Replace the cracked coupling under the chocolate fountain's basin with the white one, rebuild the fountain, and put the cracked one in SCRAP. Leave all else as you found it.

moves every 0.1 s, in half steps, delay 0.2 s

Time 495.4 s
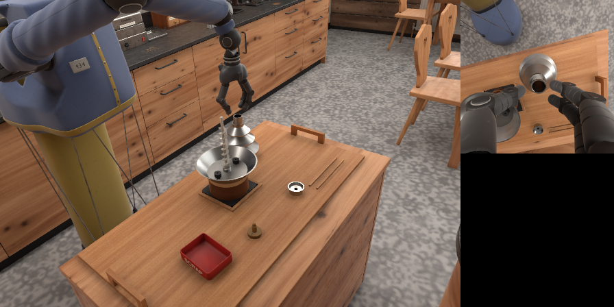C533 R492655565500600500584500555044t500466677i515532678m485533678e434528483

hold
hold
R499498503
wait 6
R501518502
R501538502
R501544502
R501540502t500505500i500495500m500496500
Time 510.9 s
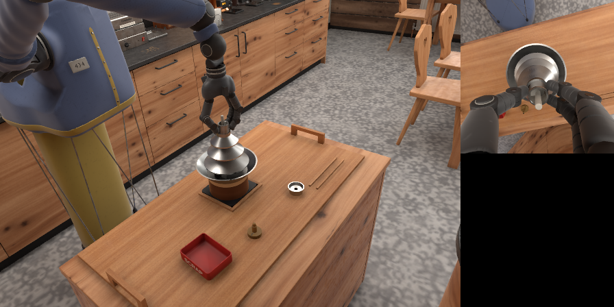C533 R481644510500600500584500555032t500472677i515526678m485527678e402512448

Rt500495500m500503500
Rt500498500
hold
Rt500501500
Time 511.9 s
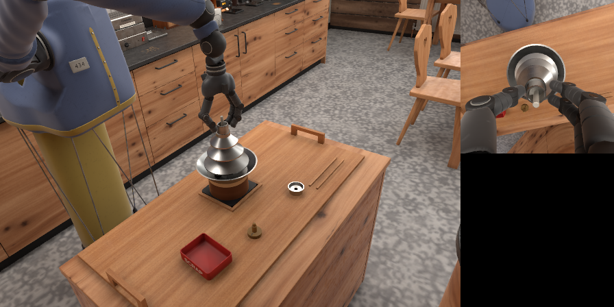C533 R481641510500600500584500555044t500466677i515532678m485532678e402511448

R503424503
R511440503
R539466497
R567490492
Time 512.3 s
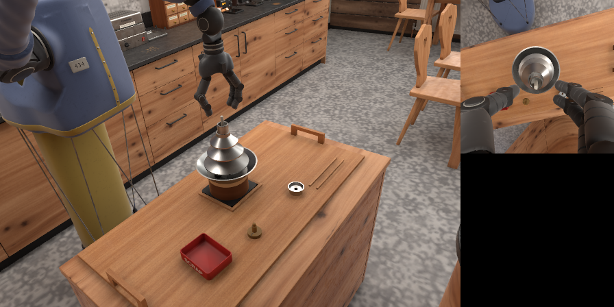C533 R482625510501600500584500555066t500455677i515543678m485543678e396502450

R585512491e553520539
R592530491e561528543
R590542491
R585550491
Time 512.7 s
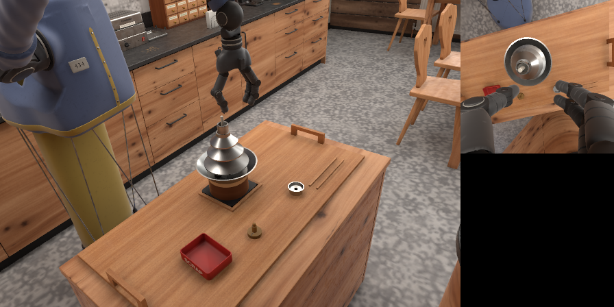C533 R497625508499600500584500555067t500454677i515544678m485544678e403503456

R580560488
R577566489e561558537
R571574491
R566576495
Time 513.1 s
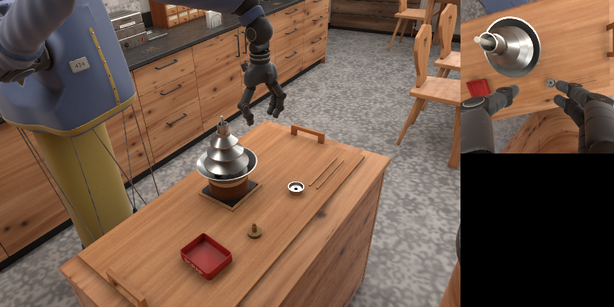C533 R516637504499600501584501555067t500454677i515544678m485544678e416513465

R559582495
R555588494e551574532
R546592493
R539594497
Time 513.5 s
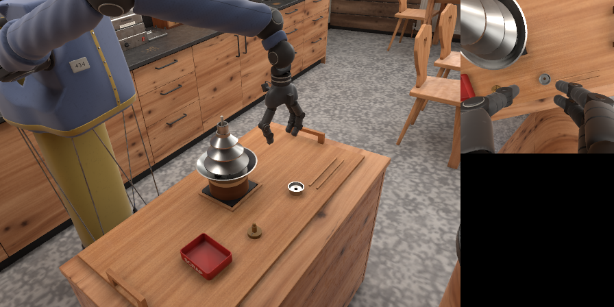C533 R530655502499600501584501555067t500454677i515544678m485544678e429527472

R531598498
R525600498e533602510
R518600498
R511596501e521596506
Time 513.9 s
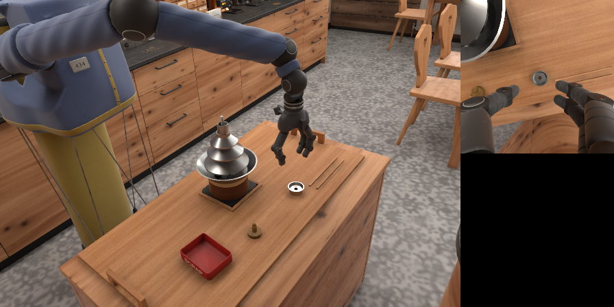C533 R539676501499600500584501555067t500454677i515544678m485544678e437543478

R505574503e513580502
R501550502e509560503
R498522501
R497506503
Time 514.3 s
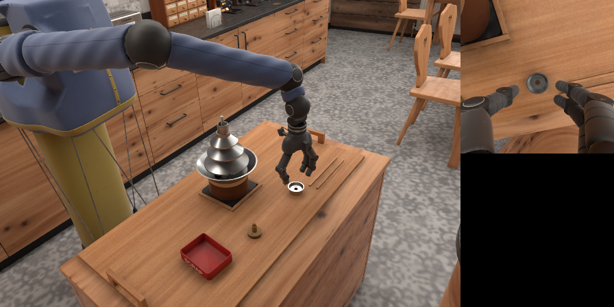C533 R541695501499600500584500555067t500454677i515544678m485544678e442562478

hold
hold
hold
hold
hold
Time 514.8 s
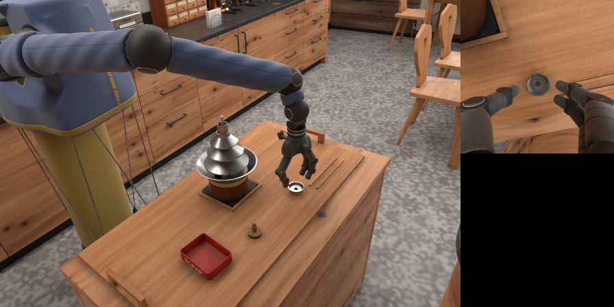C533 R541697501500600500584500555067t500454677i515544678m485544678e442565478

hold
hold
hold
R498498501
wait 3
R499512503
R499530503
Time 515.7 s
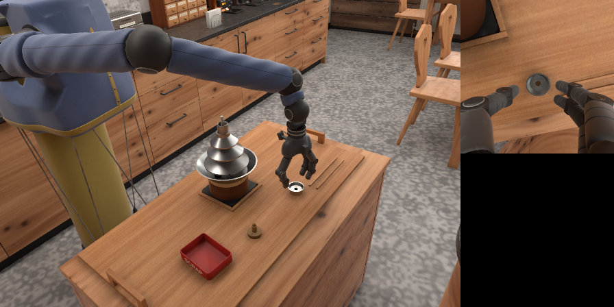C533 R541697500500600500584500555067t500454677i515544678m485544678e442565477

R499538503
R501534502t500504500i500496500m500496500
R499524503t500505500i500495500m500495500
R497516503t500505500i500495500
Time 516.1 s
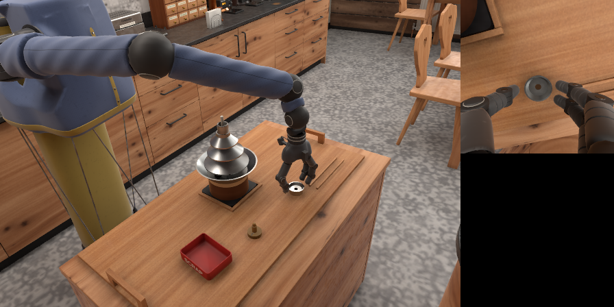C533 R541703500500600500584500555067t500454677i515544678m485544678e442569478

R496508501t500505500i500495500m500495500
Rt500505500i500495500m500495500
Rt500505500i500495500
Rt500505500i500495500m500495500
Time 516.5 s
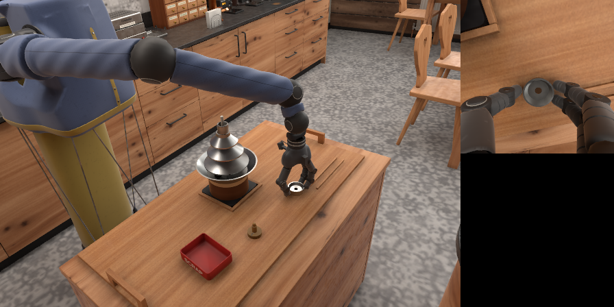C533 R541707500500600500584500555056t500460677i515538678m485538678e443573479

Rt500505500i500495500m500495500
Rt500505500i500495500
Rt500501500i500499500m500501500
Rt500503499i500498499m500498500
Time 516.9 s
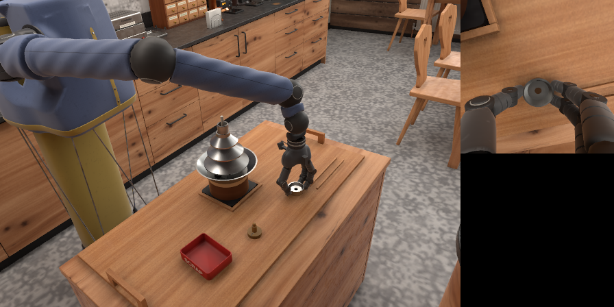C533 R541707500500600500584500555046t500465677i515534678m485534678e443573478

Rt500506498i500496498m500496499
Rt500508498i500494499m500494499
Ri500494499
Rt500507499i500494499m500494499
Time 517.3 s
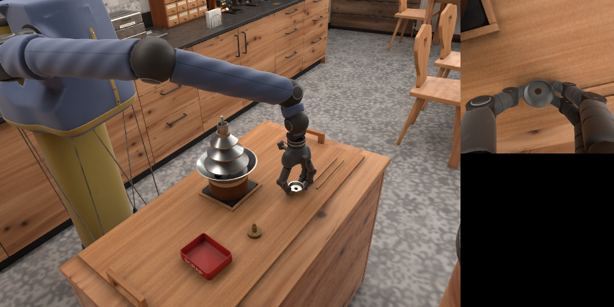C533 R541707500500600500584500555043t500467676i515532678m485532678e443573478

R499492503i500494499
R499482503m500494499
R499470503i500494499
R497462503t500507498m500494499
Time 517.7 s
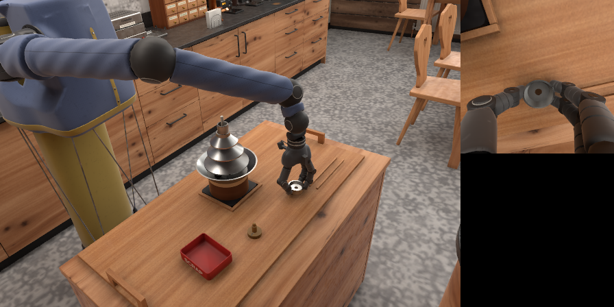C533 R541706500500600500584500555040t500469676i515531678m485532678e443572478

R497454503e500472506
R495440504e500466506
R490426508e496458499
R485410505
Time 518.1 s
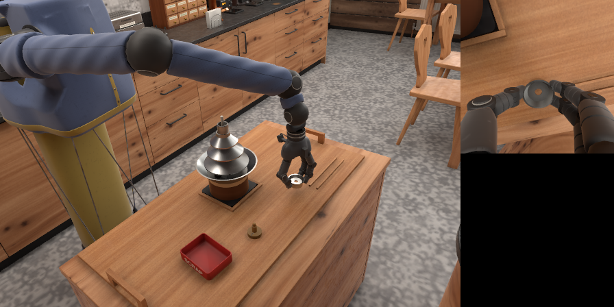C533 R541698500500600500584500555040t500469676i515531678m485531678e442566477

R477402506
R470396506
R463396508e476432485
R456396508e474430485
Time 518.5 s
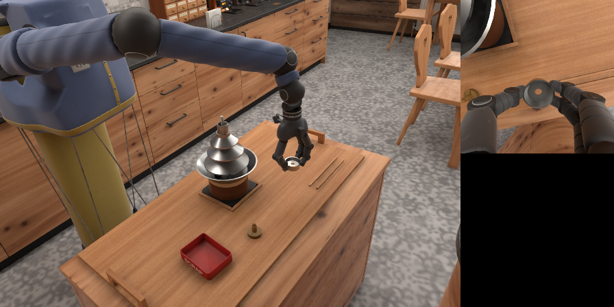C533 R537678501501600500584499555040t500469676i515531678m485532678e438553473

R451398510e468434479
R444402510e462436475
R439406512
R432410512
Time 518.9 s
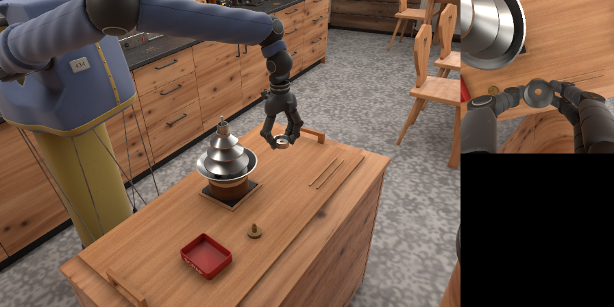C533 R528656503501600500584499555040t500469676i515531678m485532678e429536466

R428414511
R424418513e454446475
R419424516e446426489
R413430518e441426488
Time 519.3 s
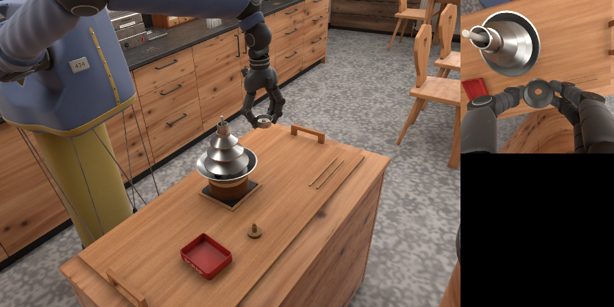C533 R513636505501600500584499555040t500469676i515531678m485532678e418523458

R408440516e442446477
R410456513501500504500
R420478512
R436506511
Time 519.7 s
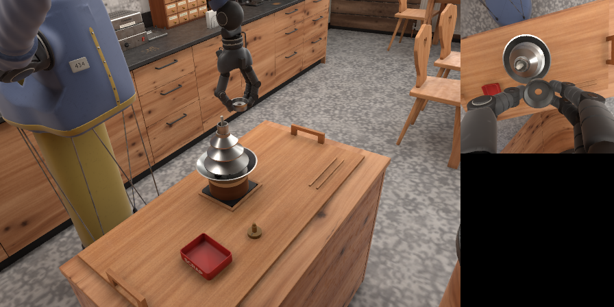C533 R494622507501600499584499555040t500469676i515531678m485532678e403507454

R457526510
R479536507e505518490
R493534504
R497526505
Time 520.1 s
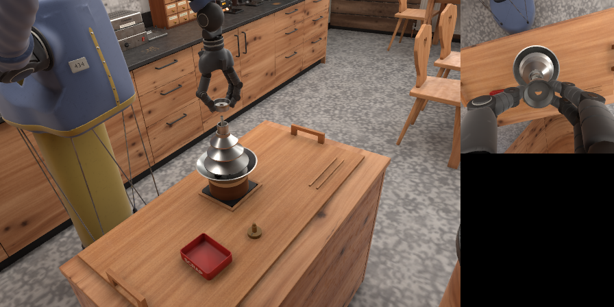C533 R481625509500600500584500555040t500469676i515531678m485532678e397506447

R499514503
R499504503
R499500503
hold
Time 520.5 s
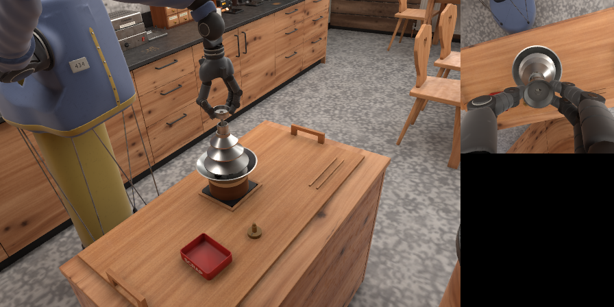C533 R481630509500600500584500555040t500469676i515531678m485532678e398509446

hold
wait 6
R499502503
R499506503
R499508503
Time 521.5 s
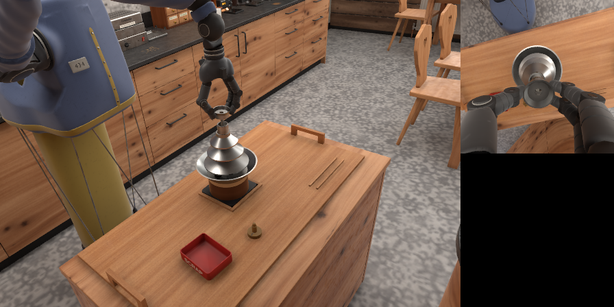C533 R481630509500600500584500555040t500469676i515531678m485532678e398509446

R499508504
R499508504
R499508503
R499508503
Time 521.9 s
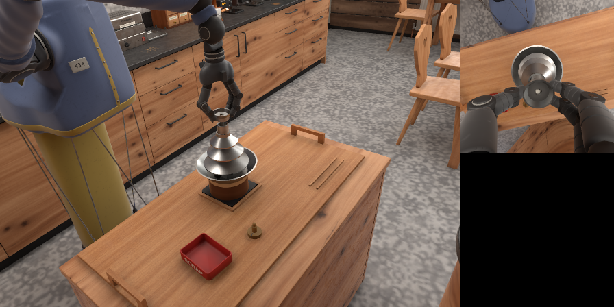C533 R481633509500600500584500555040t500469676i515531678m485532678e399511446

R499508503
R497506503
R497506503
R499508503
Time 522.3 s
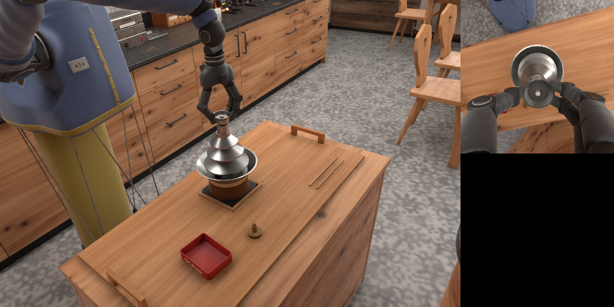C533 R481635509500600500584500555040t500469676i515531678m485532678e400512445

R499508503
R499508503
R499506503
R499506504
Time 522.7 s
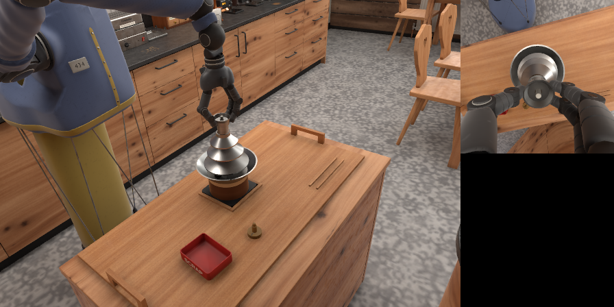C533 R481637509500600500584500555040t500469676i515531678m485532678e400514445

R499506504
R499506503
R501506502
Re503500503
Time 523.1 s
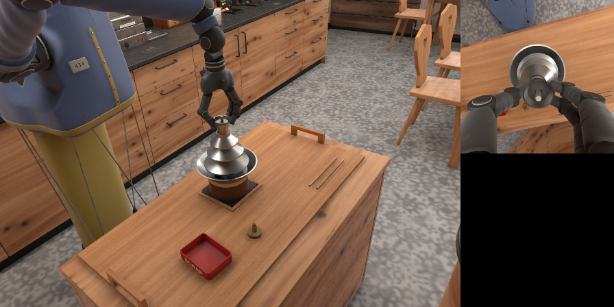C533 R481639509500600500584500555040t500469676i515531678m485531678e401515444

hold
hold
hold
Rt500504499i500496499m500495499
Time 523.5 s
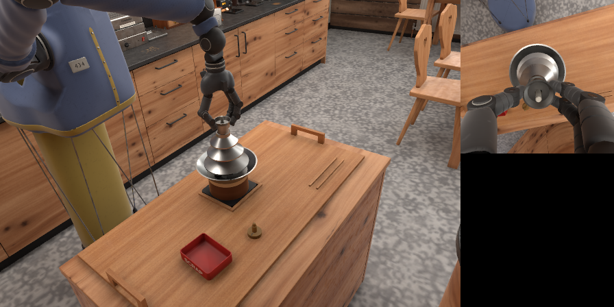C533 R481640509500600500584500555039t500469676i515531678m485531678e401515445

R499496504t500501500i500499500m500499500
Rt500499500i500501500m500501500
Rt500498500i500503500m500503500
Rt500497500i500504500m500504500
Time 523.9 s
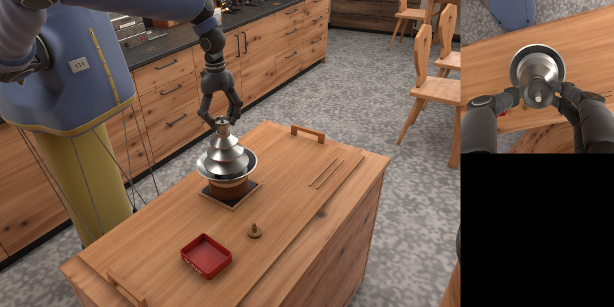C533 R481640509500600500584500555040t500468676i515531678m485531678e401515445

Rt500495500i500505500m500505500
Rt500488500i500511500m500511500
Rt500489500i500510500
hold
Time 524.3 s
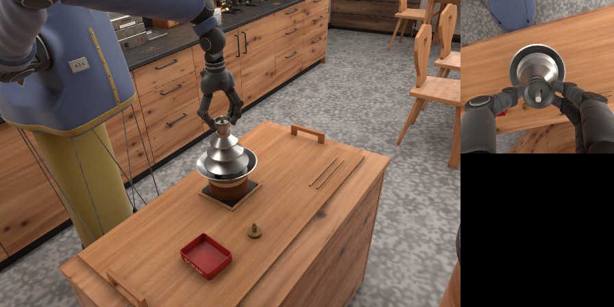C533 R481640509500600500584500555049t500464676i515535678m485536678e401515445

hold
hold
Rt500499500
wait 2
R499472503t500508500i500492500m500492500
R497444503t500512500i500488500m500488500
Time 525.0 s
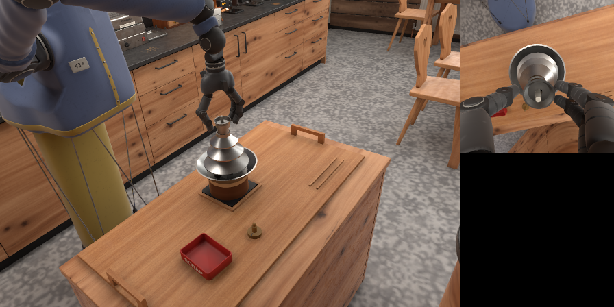C533 R481640509500600500584500555067t500454676i515544678m485544678e401515445

R497424503t500512500i500488500m500488500
R499422498498502501500t500512500i500488500m500488500e478460511
R507432483500506500500t500512500i500488500m500488500e479466507
R515450463500508500500t500502500i500498500m500498500
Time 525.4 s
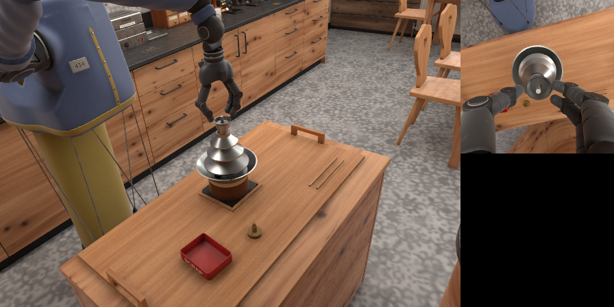C533 R481630509500600500583500555048t500464676i515535678m485535678e398510445

R525480435500512500500t500511497i500491498m500491498
R530506414500516500500t500504500i500496500m500495500
R533528409500518500500t500511497i500491498m500491498e501530477
R532542413498520501500t500499502i500499501m500499501e506536479
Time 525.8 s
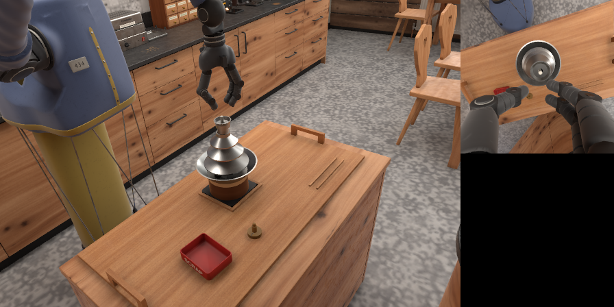C533 R484619500500600500587500550031t500473676i515526678m485527678e393505445

R530554420497522499500t500506499i500495499m500495499e512544479
R528562425497522499500t500497502i500502501m500502501e513550477
R525570430497522499500e517556475
R523576437499522498500t500496501e518560477
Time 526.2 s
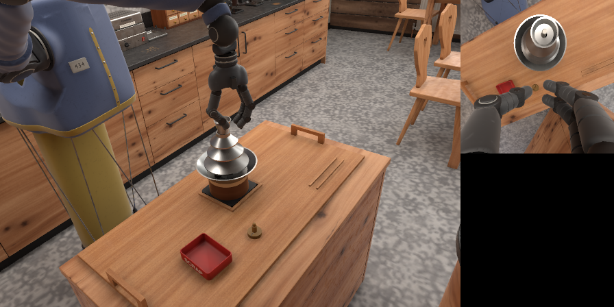C533 R491629480499600500593500536019t500479676i515520678m485520677e393512440

R521582442499522498500e518562479
R518588448497524499500e521568480
R515592457497524499500e522570482
R513596464499522498500e520572483
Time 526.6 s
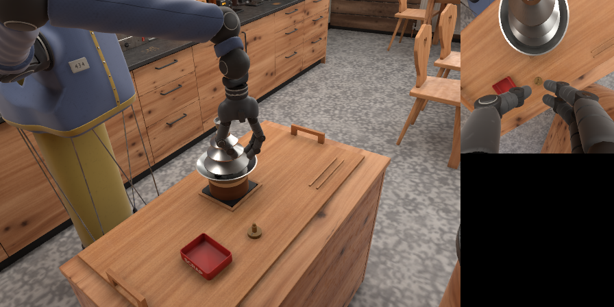C533 R496646465499600501598501520022t500478677i515521678m485521678e397524435

R511598471499520496500e520574485
R509600478499518496500e522574489
R506598485497518499500e523574494
R503594491499516498500e522570497
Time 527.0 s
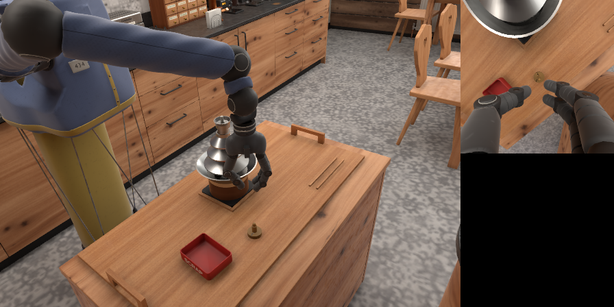C533 R500667456499600500600501503022t500477676i515522678m485522678e401539431

R503574497499510498500e516560497
R500550500499506498500e509544497
R499524503
R499504503
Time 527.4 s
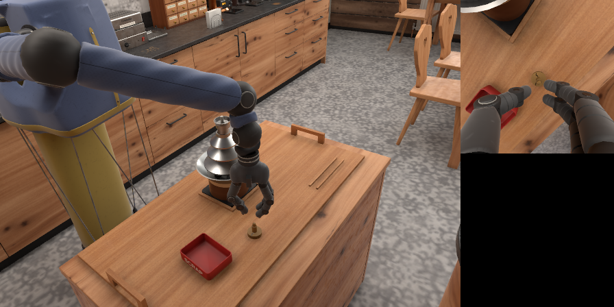C533 R501688453499600500600501491022t500477676i515522678m485522678e405552430

hold
hold
hold
hold
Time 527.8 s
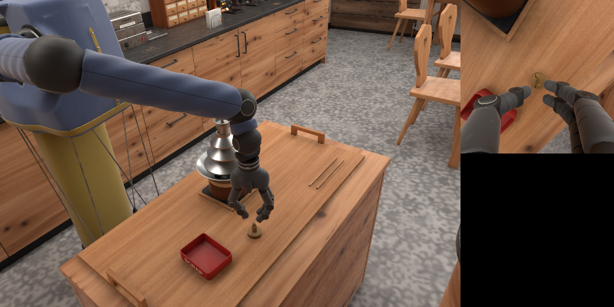C533 R501691453500600500600500490022t500477676i515522678m485522678e405555430

hold
R499516503
R496536501500502500500
R498544501
R501538502t500504500i500496500m500496500
R499530504t500505500i500495500
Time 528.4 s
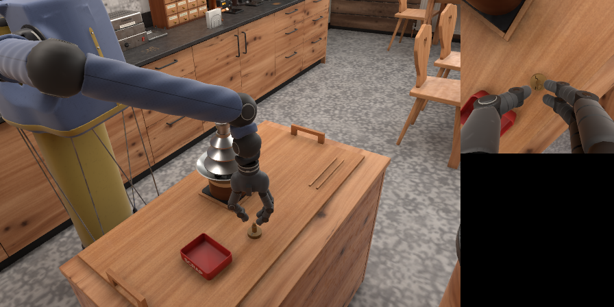C533 R500695453500600500599500490022t500477676i515522678m485522678e406558430

R499520504m500495500
R499508503t500505500i500495500m500495500e508510506
Rt500505500i500495500m500495500
Rt500505500i500495500m500495500
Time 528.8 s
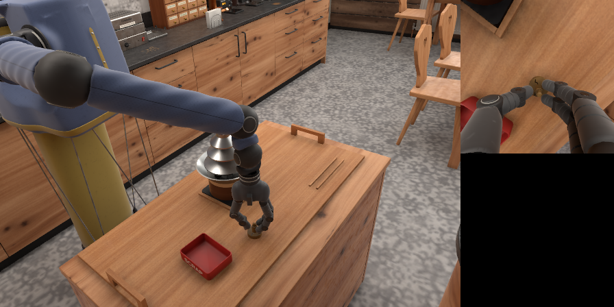C533 R501703453500600500599500489014t500481676i515518678m485518678e407563430

Rt500505500i500495500m500495500
Rt500499500i500495500m500495500
Rt500502499i500498499m500499499
Rt500503499m500499499
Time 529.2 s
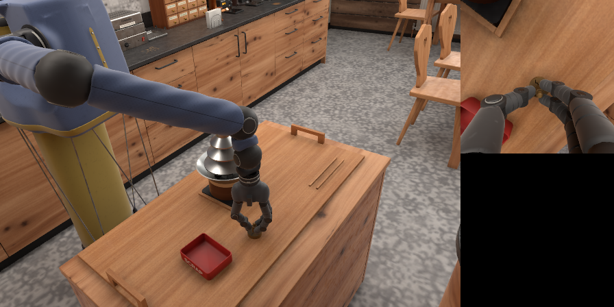C533 R500703453500600500599500489005t500486677i515513678m485513678e407563430

Rt500506498i500498499m500498499
hold
hold
R499486503
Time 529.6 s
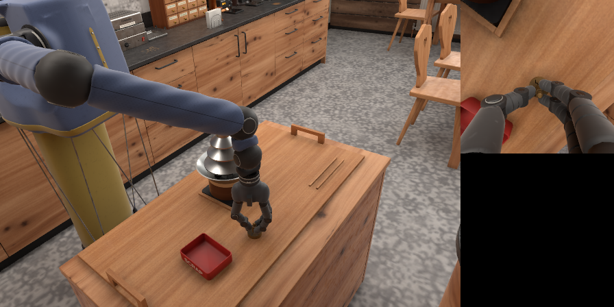C533 R500703453500600500599500489004t500486677i515512678m485513678e407563430

R496476501500502500500
R488466496498508501500
R477460489498514501500
R466458480500520500500e463484472
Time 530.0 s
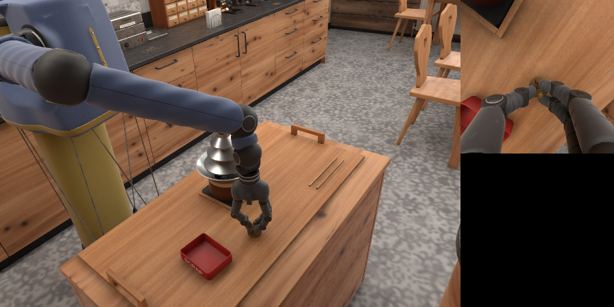C533 R500701453500600500599500489003t500487676i515512678m485513678e406561430

R453462472502526499500e453482465
R439466461500534500500
R430468456500540500500
R425476451500544500500
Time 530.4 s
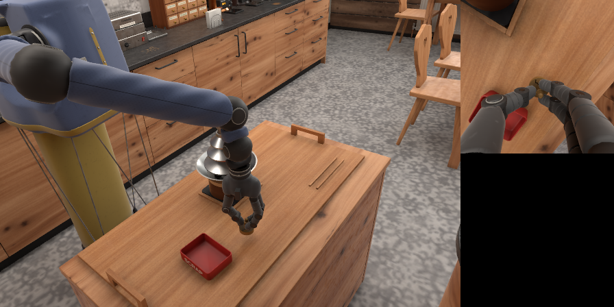C533 R493693448500600500597500474003t500487676i515512678m485513678e398556424

R420482449501544502500e425506453
R422492450501540502500e427504459
R430500454501534502500e433510463
R448510469501524502500e456518475
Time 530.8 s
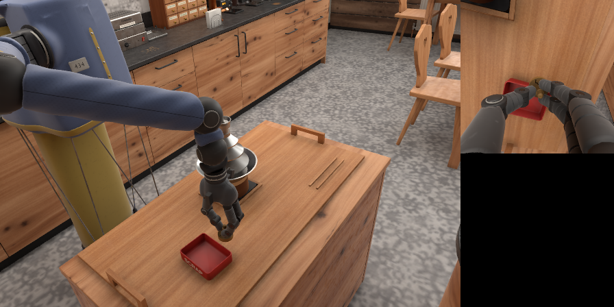C533 R477688437501600499583499445003t500487676i515512678m485513678e380556412

R469516483500514500500e477514487
R487512494500506500500e492512494
hold
hold
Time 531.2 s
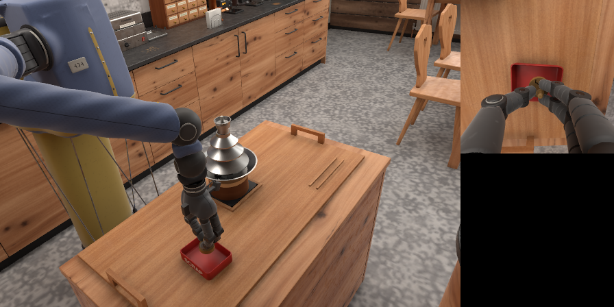C533 R465690429500600500571500430003t500487676i515512678m485513678e369557406

hold
hold
hold
hold
R498512507500498500500
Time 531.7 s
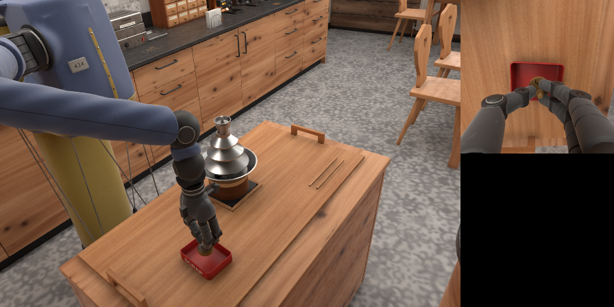C533 R464691429500600500570500429003t500487676i515512678m485513678e368558406

R499528509500496500500
R498540507
R499542504e508544497
R501532502e503542497
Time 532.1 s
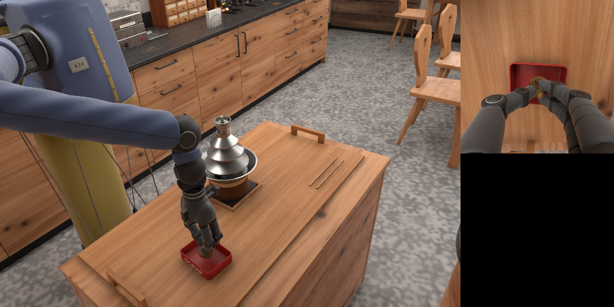C533 R464695429500600500572500430003t500487676i515512678m485513678e369560406

R498522501e501536497
R499508503e499524498
Re502514499
hold
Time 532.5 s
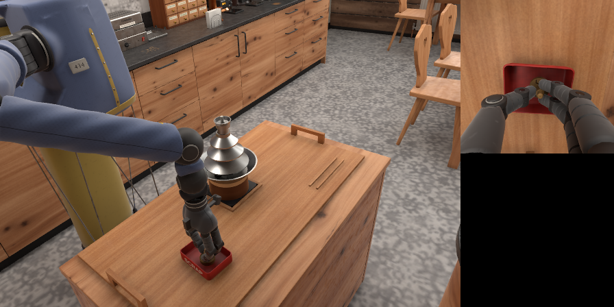C533 R464702429500600500572500430003t500487676i515512678m485513678e370567406

R499500503
hold
R499496503
hold
hold
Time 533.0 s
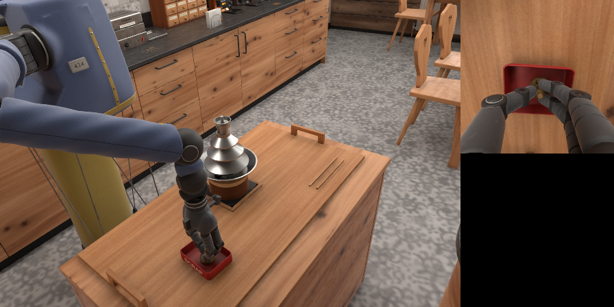C533 R464702429500600500572500430003t500487676i515512678m485513678e370568405

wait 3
R499498503t500502499i500498499m500498499
Rt500497500i500503499m500502499
Rt500492501i500508500m500507500
Rt500490500i500509500m500508500
R499498503t500492500i500508500m500508500
Ri500504500m500504500
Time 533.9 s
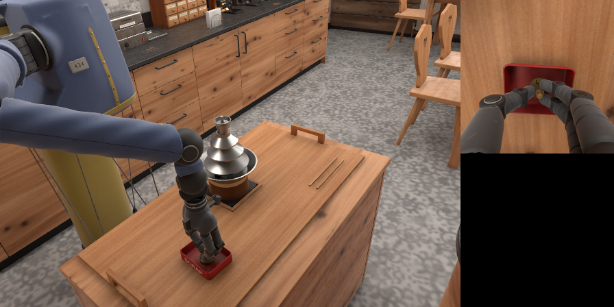C533 R464703429500600500572500430011t500483677i515516678m485516678e370568405

R499494503
R499474503
R499450503t500495500i500505500m500505500
R499430503t500487500i500513500m500513500
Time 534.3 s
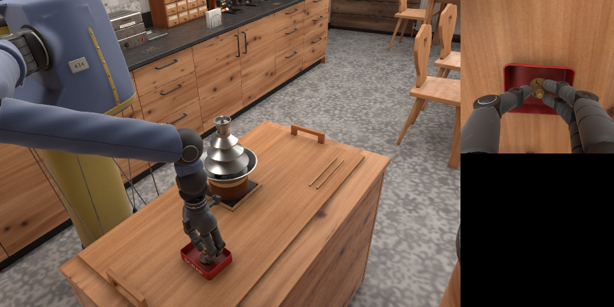C533 R464702429500600500572500430022t500477676i515521678m485522678e369568405

R497418503t500479500i500521500m500521500e490456501
R488410502t500481500i500520500m500520500
R481404500t500487500
R473402496
